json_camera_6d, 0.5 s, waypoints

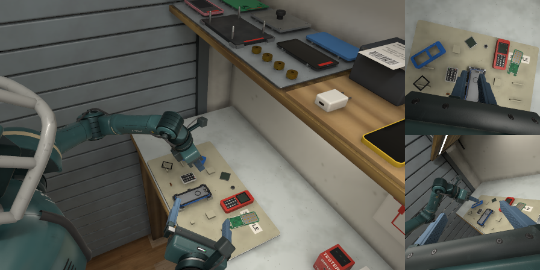R -2 177 644, 10 -49 86, 89 42 14, 110. L -13 93 946, 36 58 73, 43 60 -68, 23. Base. Camera 832, 2 -76 -65
{"right": {"position": [-0.002, 0.177, 0.644], "rotation": [0.436, -0.760, -0.483, 0.895, 0.423, 0.142], "gripper": 0.110}, "left": {"position": [-0.013, 0.093, 0.946], "rotation": [0.831, -0.556, 0.031, 0.425, 0.598, -0.679], "gripper": 0.023}, "base": [0.000, 0.000, 0.000]}

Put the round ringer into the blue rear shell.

{"right": {"position": [-0.002, 0.177, 0.643], "rotation": [0.436, -0.760, -0.483, 0.895, 0.423, 0.143], "gripper": 0.110}, "left": {"position": [0.100, 0.148, 1.011], "rotation": [0.853, -0.521, -0.023, 0.360, 0.620, -0.697], "gripper": 0.023}, "base": [0.000, 0.000, 0.000]}
